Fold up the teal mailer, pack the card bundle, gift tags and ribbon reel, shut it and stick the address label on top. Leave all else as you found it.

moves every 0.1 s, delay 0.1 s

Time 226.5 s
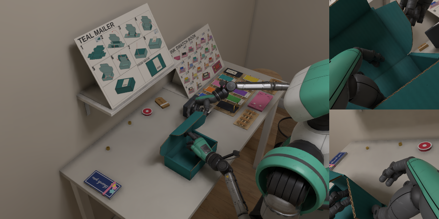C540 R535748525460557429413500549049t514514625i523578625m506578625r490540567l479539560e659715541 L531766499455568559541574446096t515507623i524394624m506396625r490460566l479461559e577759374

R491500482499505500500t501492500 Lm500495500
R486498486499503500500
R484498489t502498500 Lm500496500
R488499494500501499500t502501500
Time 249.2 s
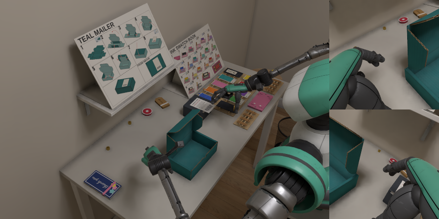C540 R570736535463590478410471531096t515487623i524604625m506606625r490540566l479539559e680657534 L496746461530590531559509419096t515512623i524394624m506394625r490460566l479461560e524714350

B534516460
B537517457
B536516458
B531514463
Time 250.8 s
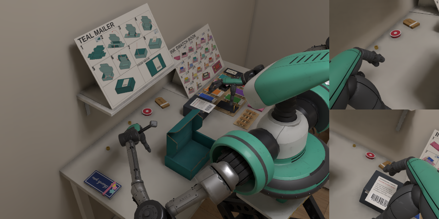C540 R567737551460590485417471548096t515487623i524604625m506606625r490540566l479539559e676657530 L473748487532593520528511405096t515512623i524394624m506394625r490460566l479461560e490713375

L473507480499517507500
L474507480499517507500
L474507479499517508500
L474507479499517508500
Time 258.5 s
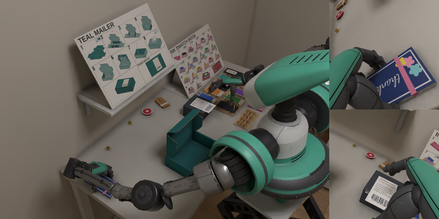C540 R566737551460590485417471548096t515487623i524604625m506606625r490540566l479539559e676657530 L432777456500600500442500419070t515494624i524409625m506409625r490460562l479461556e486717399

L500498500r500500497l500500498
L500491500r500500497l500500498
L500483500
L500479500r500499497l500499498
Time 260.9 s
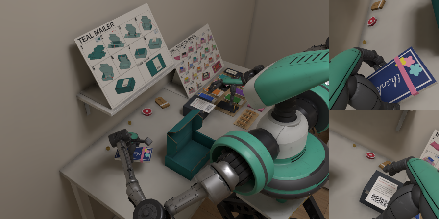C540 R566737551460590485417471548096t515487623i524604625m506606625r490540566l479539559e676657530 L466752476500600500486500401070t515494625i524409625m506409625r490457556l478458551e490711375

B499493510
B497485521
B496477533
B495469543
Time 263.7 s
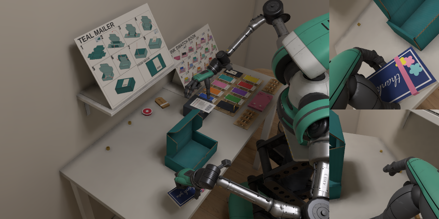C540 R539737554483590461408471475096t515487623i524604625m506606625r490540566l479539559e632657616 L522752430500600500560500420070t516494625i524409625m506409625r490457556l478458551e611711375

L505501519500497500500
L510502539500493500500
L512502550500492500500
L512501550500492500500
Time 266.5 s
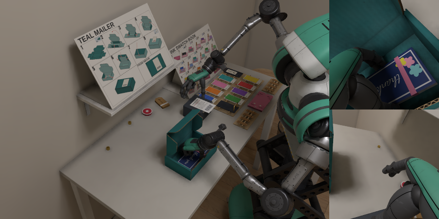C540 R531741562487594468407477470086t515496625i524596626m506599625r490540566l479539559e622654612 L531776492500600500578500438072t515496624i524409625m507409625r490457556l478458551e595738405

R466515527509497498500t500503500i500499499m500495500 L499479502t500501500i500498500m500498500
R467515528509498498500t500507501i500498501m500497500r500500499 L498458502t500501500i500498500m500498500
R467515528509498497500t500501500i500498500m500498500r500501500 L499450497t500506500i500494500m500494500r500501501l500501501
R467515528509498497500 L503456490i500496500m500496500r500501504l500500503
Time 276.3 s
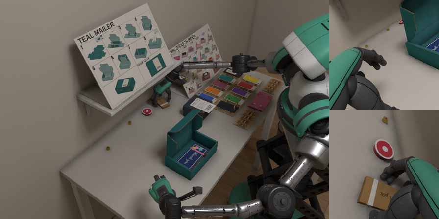C540 R495776593500600500410500457061t515509624i524585625m506585625r490540566l479539559e598719598 L502750425514590541550529418084t515503624i524403625m507403625r490460566l478461559e586718394

Rt500498500
R501502501t500502500i500497500m500498500
R501500501t500505500i500495500m500495500
R501498501i500495500
Rt500505500i500495500
Rt500504500i500495500m500496500
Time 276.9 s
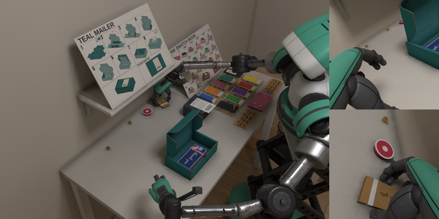C540 R495776593500600500410500457053t515513624i524581625m506580625r490540566l479539559e598719599 L502750425514590541550529418084t515503624i524403625m507403625r490460566l478461559e586718394

Rt500504500i500495500m500496500
Rt500504500i500495500m500496500
Rt500499500i500495500m500501500
Ri500495500
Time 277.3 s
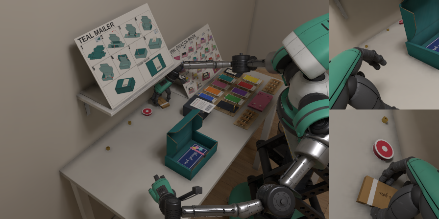C540 R495776593500600500410500457047t515515624i524575625m506578625r490540566l479539559e598719599 L502750425514590541550529418084t515503624i524403625m507403625r490460566l478461559e586718394

Rt500510499m500495499r500500499l500500499
Rt502523496i499493499m500490498r500500497l500500497
Rt503532492i498489497m500486496l501500497
Rt503529493i498487497m500487497r500500497
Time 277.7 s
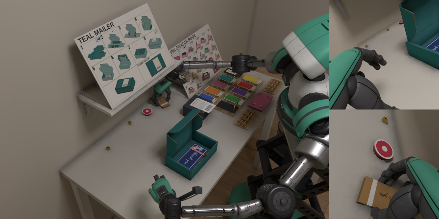C540 R495776593500600500410500457044t515517624i524574626m506577625r490540565l478539558e598719599 L502750425514590541550529418084t515503624i524403625m507403625r490460566l478461559e586718394

Rt502529492i499484496m500485496r500500497l501501498
R500498500t502528493l501501498
R500491500r500500497l500500498
R500484500m499485496r500500497l500500498
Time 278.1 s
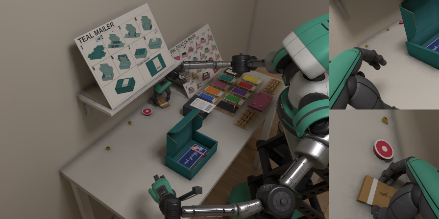C540 R495775593500600500410500457043t515518624i524574625m507577625r490540562l479540555e598719599 L502750425514590541550529418084t515503624i524403625m507403625r490460566l478461559e586718394

R500480500
R501480499t502529492i498485497r500501497l500501498e500491506
R501487500
hold
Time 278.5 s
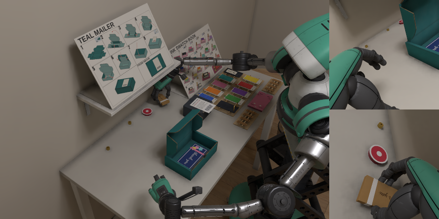C540 R495768593500600501410500457043t515517624i524574625m506576625r490541558l479540553e599716601 L502750425514590541550529418084t515503624i524403625m507403625r490460566l478461559e586717394

Rr500501498l500501499
hold
R502498497
R512489485499503500500r499501499
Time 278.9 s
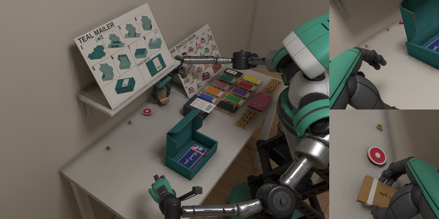C540 R495767593500600500410500457043t516518624i524574625m506577625r490542556l478542551e599716601 L502750425514590541550529418084t515503624i524403625m507403625r490460566l478461559e586717394

R523481471498506500500
R530476463498507500500
R531476461498507500500
R530476462498508499500
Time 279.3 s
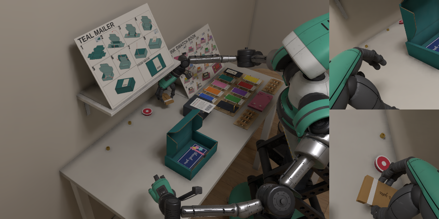C540 R504760581499600499407499464043t516518624i524574625m506577625r490542556l478542551e610714609 L502750425514590541550529418084t515503624i524403625m507403625r490460566l478461559e586717394

R530476462498508499500
R530476462498508499500
R530476462498507500500
R530476462498507500500
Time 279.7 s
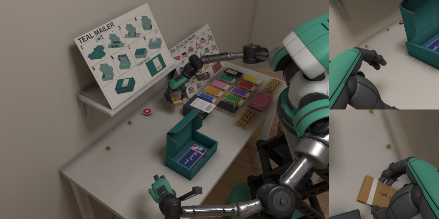C540 R516750565499600496403498475043t516518624i524574625m506577625r490542556l478542551e615712613 L502750425514590541550529418084t515503624i524403625m507403625r490460566l478461559e586717394

R531476462498508499500
R532478462499509499500
R533479463501509499500e490499496
R536483464504511498500
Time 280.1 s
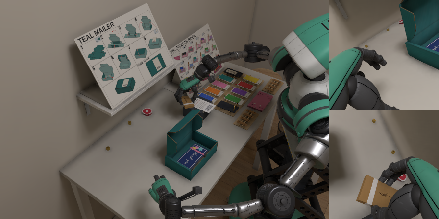C540 R529741550498600495401497487043t516518624i524574625m506577625r490542556l478542551e615711613 L502750425514590541550529418084t515503624i524403625m507403625r490460566l478461559e586718394

R539486465507513498500
R540488465509514498500
R539488467509514498500
R534490472508513498500e461501469
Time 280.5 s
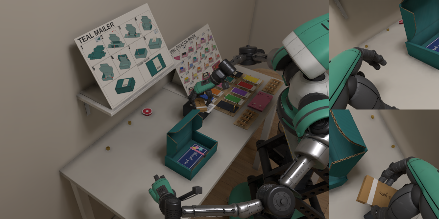C540 R545735536499600504400499506043t516518624i524574625m506577625r490542556l478542551e602715604 L502750425514590541550529418084t515503624i524403625m507403625r490460566l478461559e586718394

R528491476507510498500e463483476
R524493478506509498500e463455483
R522496474505510498500e461438480
R519501467503513499500e460437466
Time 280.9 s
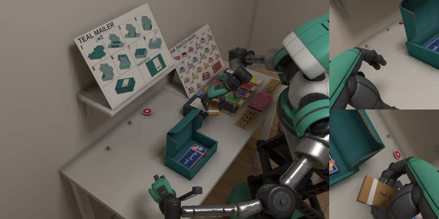C540 R558732524502599513403499523043t516518624i524574625m506577625r490542556l478542551e587700596 L502750425514590541550529418084t515503624i524403625m507403625r490460566l478461559e586717394

R513508459499514500500e464455454
R505513453496515500500e470473448
R501516451494514501500e476480447
R500517451493514502500e482480445
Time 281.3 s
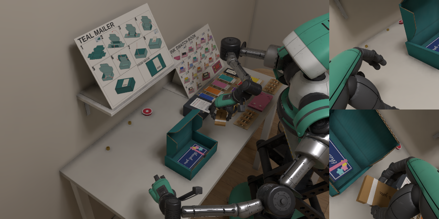C540 R561736508504599509409500540043t516518624i524574625m506577625r490542556l478542551e574686575 L502750425514590541550529418084t515503624i524403625m507403625r490460566l478461559e586717394

R496518456493513502500e488481451
R488517462494512501500e493482458
R475518473496509501500e497485468
R462518483498506501500e498495479
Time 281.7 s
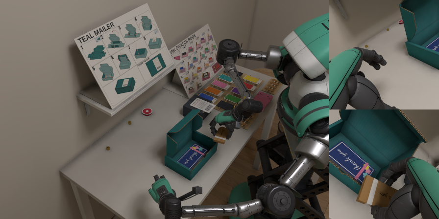C540 R558744490502600501417502556043t516518624i524574625m506577625r490542556l478542551e570679557 L502750425514590541550529418084t515503624i524403625m507403625r490460566l478461559e586717394

R453518490499504501500e499504486
R451518493499503501500e498511486
R450515493e499514488
R452517493500500501500e499519486
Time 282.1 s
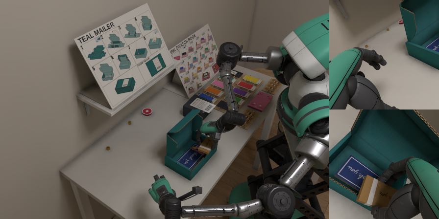C540 R539752485501600500421501561043t516518624i524574625m506577625r490542556l478542551e570682550 L502750425514590540550529418084t515503624i524403625m507403625r490460566l478461559e586718394

R459521494
R472533496e501528488
R485534498e502534494
R494527500e502531499
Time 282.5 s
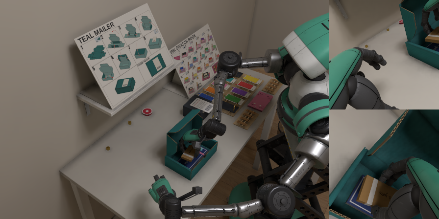C540 R524763483501600500421501561043t516518624i524574625m506577625r490542556l478542551e570693545 L502750425514590541550529418084t515503624i524403625m507403625r490460566l478461559e586717394

R499518501e502523502
R501514501e503518502
R501510501e503513501
R501507501e502511501
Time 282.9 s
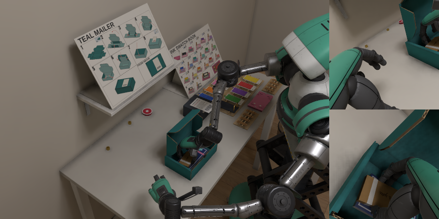C540 R523770483501600500421501561043t516518624i524574625m506577625r490542556l478542551e571701545 L502750425514590541550529418084t515503624i524403625m507403625r490460566l478461559e586717394

R500505501
hold
hold
hold
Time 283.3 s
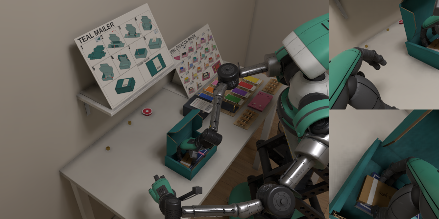C540 R523772483501600500421501561043t515518624i524574625m506577625r490543556l478542551e571702545 L502750425514590541550529418084t515503624i524403625m507403625r490460566l478461559e586718394

hold
Rt501527493m500486496r500501500
Rt500513498i499493499m500493499
Rt500499500i500501500m499500500r500499500
Rm500501500r500499500
Rt500499500i500502500m500502500
Rt500499500i500502500m500502500
Rt500498500i500503500m500503500
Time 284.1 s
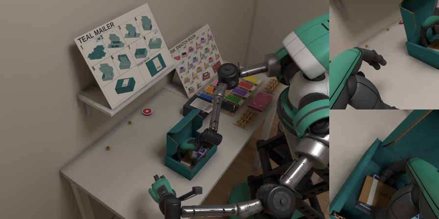C540 R523772483501600500421501561048t515515624i524576625m506579625r490542556l478542551e571702546 L502750425514590541550529418084t515503624i524403625m507403625r490460566l478461559e586718394

Rt500491500i500509500m500509500r500498502l500499503
Rt500488500i500513500m500513500r500499506
Rm500510500r500499505l501497504
Rt500495500m500504500l501499505
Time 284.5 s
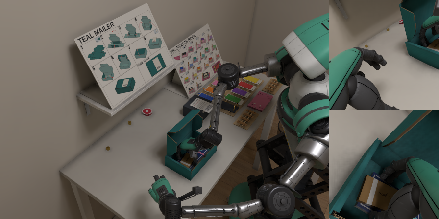C540 R523772483501600500421501561070t515504624i524588626m506590625r490540561l478540554e571703546 L502750425514590541550529418084t515503624i524403625m507403625r490460566l478461559e586718394

Rr500500502
Rr500500502
Rr500500502l500500502
Rr500500502
R500486500r500500502
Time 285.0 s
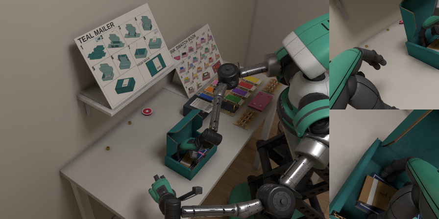C540 R523772483501600500421501561073t515503624i524590626m506591625r490540564l478539559e571703546 L502750425514590541550529418084t515503624i524403625m507403625r490460566l478461559e586718394

R500465500r500500502
R506454500
R516458500
R529471502502499500500e498485510
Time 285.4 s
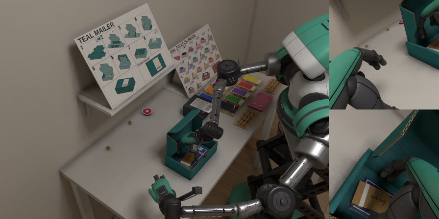C540 R526756483500600500421501561073t515503624i524590625m506591625r490540566l478539559e570696549 L502750425514590541550529418084t515503624i524403625m507403625r490460566l478461559e586717394

R540483507504496501500
R547493513508492501500e499490513
R549498519510489502500e499479512
R547501526510488500500e500470513
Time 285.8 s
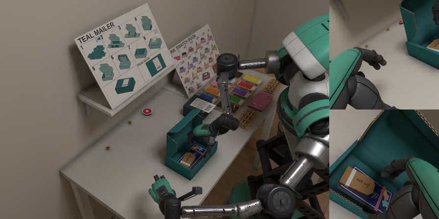C540 R541752487498600507416495554073t515503624i524590625m506591625r490540566l478539559e570690554 L502750425514590541550529418084t515503624i524403625m507403625r490460566l478461559e586718394

R544503531508490497500e502477518
R540505535504492492500e504494531
R537507539499495488500e508506544
R528509542497495487500
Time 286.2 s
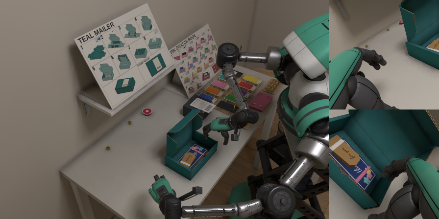C540 R559753500501599514409495542073t515503624i524590625m506591625r490540566l478539559e571686567 L502750425514590541550529418084t515503624i524403625m507403625r490460566l478461559e586718394

R519510542496494489500
R504511541496491494500
R486511539495488499500
R473512539494486502500
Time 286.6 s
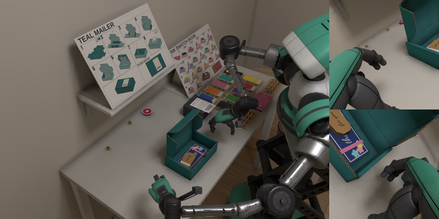C540 R564757517512599509405508532073t515503624i524590625m506591625r490540566l478539559e581686590 L502750425514590541550529418084t515503624i524403625m507403625r490460566l478461559e586717394

R467513540494485503500e541497550
R465513539494486504500e541499542
R463511537494487504500e538500534
R459509533496491504500e526501521
